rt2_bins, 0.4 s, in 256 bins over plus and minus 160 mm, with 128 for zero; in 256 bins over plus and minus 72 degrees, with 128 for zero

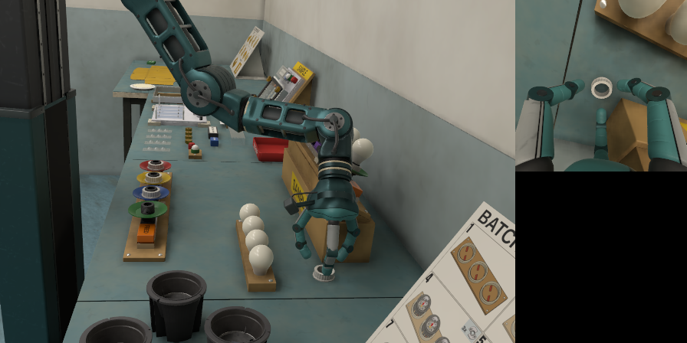R 524 -205 843, 0 0 -100, -4 100 0, 57, tips 0 -37 153, 31 18 152, -32 18 153. Base. Camera 407 -1066 1318, -2 94 -34, 100 5 7

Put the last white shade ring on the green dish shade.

0 128 130 117 128 128 129 156 128 128 128 128 128 128 128 128 128 128 128 128
